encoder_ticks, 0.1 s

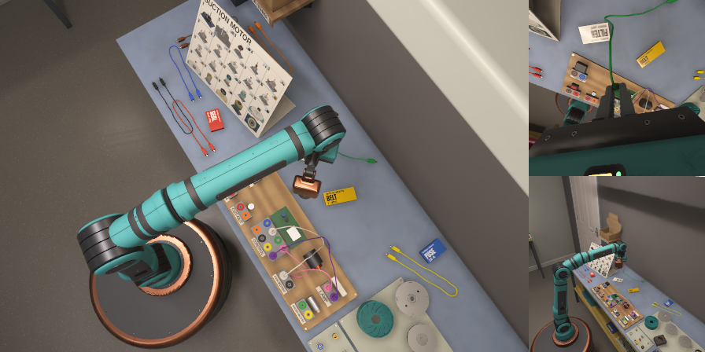R joints 28 6 82 -2 94 133, 632 -310 271, -3 -2 -100, 32 -95 1, 11. Base. Camera 328 -370 1268, 18 14 -97, 57 -82 -1
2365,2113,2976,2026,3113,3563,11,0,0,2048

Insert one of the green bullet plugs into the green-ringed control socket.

2426,1998,3119,2145,2938,3683,0,0,0,2048
